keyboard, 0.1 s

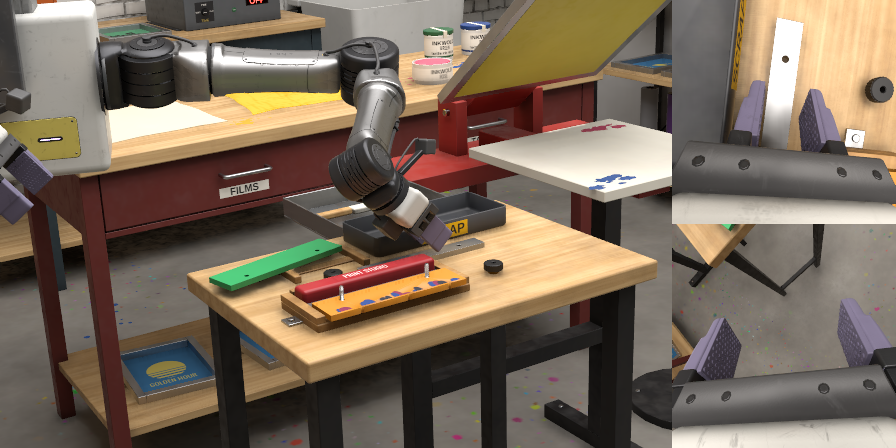R -435 410 1431, 63 77 5, -2 9 -100, 94. L 116 568 1638, 60 73 34, 50 0 -87, 35. Camera 608, -2 32 95, 100 6 0

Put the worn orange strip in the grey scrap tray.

L> a5 r11 s15 z27
